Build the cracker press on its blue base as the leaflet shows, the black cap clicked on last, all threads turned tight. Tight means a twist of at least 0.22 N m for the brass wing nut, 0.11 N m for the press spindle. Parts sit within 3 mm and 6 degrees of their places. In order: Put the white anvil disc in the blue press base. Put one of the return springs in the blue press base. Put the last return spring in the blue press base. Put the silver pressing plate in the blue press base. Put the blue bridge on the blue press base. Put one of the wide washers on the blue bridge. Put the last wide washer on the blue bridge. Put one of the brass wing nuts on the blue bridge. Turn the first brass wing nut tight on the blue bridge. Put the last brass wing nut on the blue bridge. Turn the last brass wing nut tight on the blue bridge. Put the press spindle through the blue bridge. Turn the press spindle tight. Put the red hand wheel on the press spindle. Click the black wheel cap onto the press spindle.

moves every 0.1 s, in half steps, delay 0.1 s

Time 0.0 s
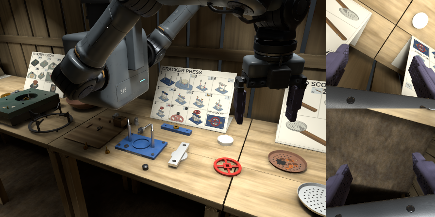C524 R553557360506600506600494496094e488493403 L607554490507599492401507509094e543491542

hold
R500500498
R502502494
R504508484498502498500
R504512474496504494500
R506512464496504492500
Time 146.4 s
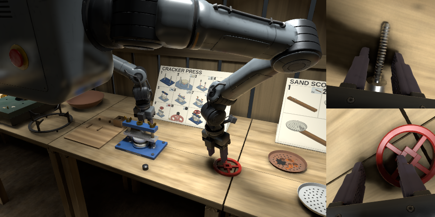C524 R552641442518597517567500426050e572524384 L476647511507598516594500465036e411536494

hold
hold
hold
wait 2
R500500500500500500514 L500484500
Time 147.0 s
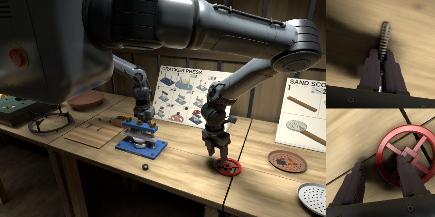C524 R552641442518597517567500426050e572524384 L476647511507598516594500465010e411536494

R498498501 L501466497499498498500
R489488505502498504500 L501446488497482488500
R477476508505496506500 L501434473493466477500
R458454513507492510500 L502430466488456470500
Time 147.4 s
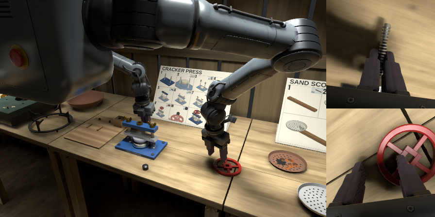C524 R551640443517597517567501426050e572523384 L476640509510598516595495470010e406533497

R441434521511490515500 L504436461485452467500
R430422526515488517500 L504440461482452466500e420502513
R423416525516488519500 L503442459479452465500e422504508
R422412528516488519500 L504442461476452467500e427506503
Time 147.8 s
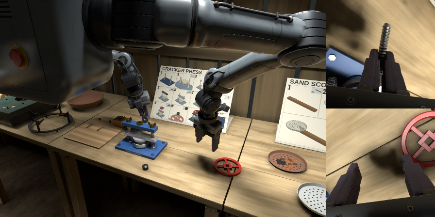C524 R538627447506596526572514432064e574519378 L477625501529595513595470507010e388532501

R422414528516486519500 L503442459473452466500
R422414528517486518500 L504440461471454467500
R422412528517488518500 L503440459470456468500
R422412528517488518500e504478498 L504440461468458469500
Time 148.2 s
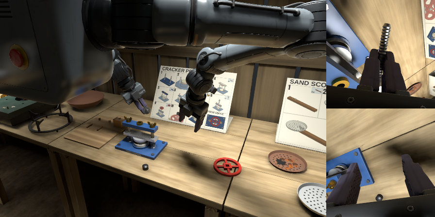C524 R521607453489592538575533442064e575514374 L477612492548587509575453547010e372534501

R422412528517486518500e504478503 L503444463467462471500
R422412528519486517500e501480506 L502454471471470476500
R424414527519488517500 L503466479478480482500
R423422529519490517500 L502480486488488488500
